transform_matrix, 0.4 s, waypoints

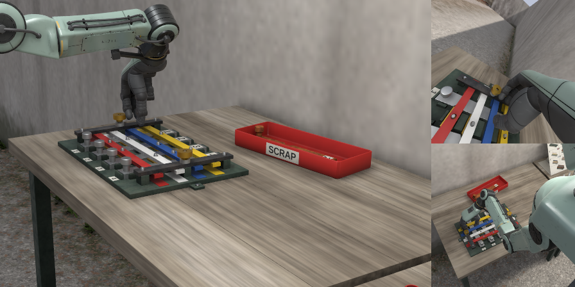R 602 26 62, 0 0 -100, 26 96 0, 40, tips 19 26 148, 29 84 150, 8 86 150, -13 48 80. Base. Camera -262 -1365 501, 59 75 -30, 78 -62 1
matrix: -0.965 0.264 0.001 0.602 0.264 0.965 0.001 0.026 -0.001 0.002 -1.000 0.062; gripper: 0.040; thumb: 0.019 0.026 0.148; index: 0.029 0.084 0.150; middle: 0.008 0.086 0.150; ring: -0.013 0.048 0.080
base: 0.000 0.000 0.000

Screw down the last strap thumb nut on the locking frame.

matrix: -0.966 0.259 -0.001 0.568 0.259 0.966 -0.002 0.025 0.000 -0.002 -1.000 0.061; gripper: 0.038; index: 0.030 0.083 0.150; ring: -0.013 0.049 0.079
